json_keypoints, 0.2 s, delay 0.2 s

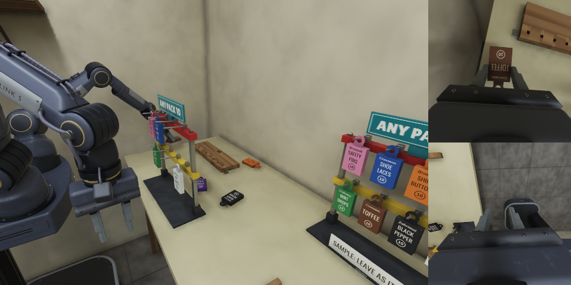R 293 -510 224, 0 0 -100, -100 -5 0, 40. L 680 310 74, 51 0 -86, 13 -99 8, 50. Base. Camera 300 -921 559, 45 81 -38, 87 -49 -2
{"right": {"points": [292.2, -509.9, 344.3, 322.6, -508.1, 224.4, 262.5, -511.4, 224.2]}, "left": {"points": [619.1, 310.6, 177.6, 684.4, 275.4, 76.9, 675.4, 344.8, 71.2]}, "base": [0.0, 0.0, 0.000]}

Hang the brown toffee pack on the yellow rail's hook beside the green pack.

{"right": {"points": [292.0, -509.9, 344.1, 322.5, -508.1, 224.2, 262.5, -511.3, 224.0]}, "left": {"points": [592.9, 289.0, 207.9, 669.9, 265.0, 113.2, 644.5, 323.9, 100.2]}, "base": [-0.2, 0.0, 0.000]}
